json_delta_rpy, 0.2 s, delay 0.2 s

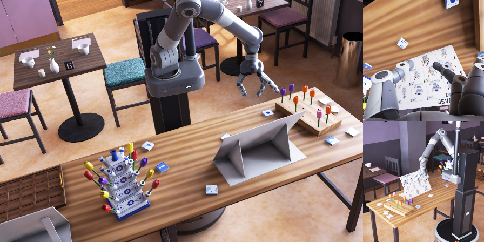R 238 395 258, 19 -6 -98, 26 96 -1, 46, tips 0 -36 175, 30 123 158, 0 34 178, -30 124 157. Base. Camera 1730 -144 1296, -79 9 -60, 19 98 -10

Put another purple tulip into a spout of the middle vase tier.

{"arm": {"position": {"x": -22.4, "y": 42.0, "z": -10.2}, "rotation": {"roll": -0.4, "pitch": -0.6, "yaw": 0.7}}}
